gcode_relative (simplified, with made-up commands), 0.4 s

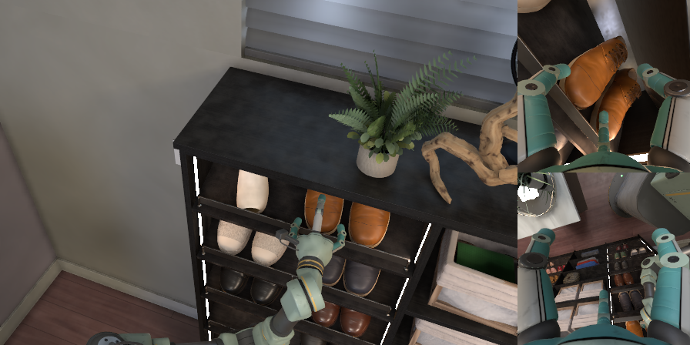R 302 -218 1503, 0 0 -100, 0 100 0, 142, tips 0 -82 147, 71 41 147, -71 41 147. L 626 316 1421, 60 80 -4, -1 6 100, 106, tips 0 61 147, 53 -31 147, -53 -30 147. Camera 118 -367 2396, 31 64 -70, 91 -41 3

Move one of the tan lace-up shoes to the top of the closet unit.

T1 G91 G1 X-0.1 Y-0.5 Z-0.1
T2 G91 G1 X33.1 Y41.8 Z-7.4 A0.1 B0.1 C-0.5 S126.9
T2 M100 (thumb) 0.0 3.3 0.2
T2 M100 (index) 2.2 -1.1 0.0
T2 M100 (middle) -2.2 -2.1 0.0
